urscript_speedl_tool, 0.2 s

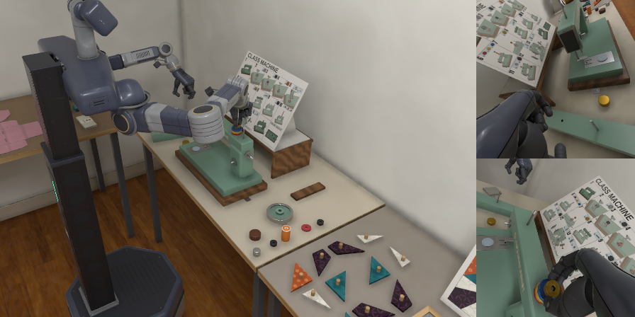R 2 833 1478, -1 100 0, 16 0 99, 24, tips 15 28 124, 24 67 125, 6 66 125, -10 40 60, -21 40 54. L -249 929 1890, -5 99 -9, -89 0 46, 29, tips 16 -16 107, 16 -78 108, 6 -43 74, -10 -40 66, -21 -39 59. Base. Camera 1879, 0 56 83, 100 -1 0

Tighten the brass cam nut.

speedl(in_tool([0.001, -0.003, -0.002, 0.01, -0.03, -0.55]), a=5) # right
rq_move(178) # right
set_thumb([0.000, -0.014, 0.001]) # right
set_index([0.001, 0.007, 0.000]) # right
set_middle([0.000, 0.015, 0.000]) # right
set_ring([0.000, 0.000, 0.000]) # right
set_little([0.000, 0.000, 0.000]) # right
speedl(in_tool([0.000, 0.000, 0.000, 0.00, 0.00, 0.00]), a=5) # left
rq_move(178) # left
set_thumb([0.000, 0.000, 0.000]) # left
set_index([0.000, 0.000, 0.000]) # left
set_middle([0.000, 0.000, 0.000]) # left
set_ring([0.000, 0.000, 0.000]) # left
set_little([0.000, 0.000, 0.000]) # left
set_base([0.000, 0.000, 0.00])
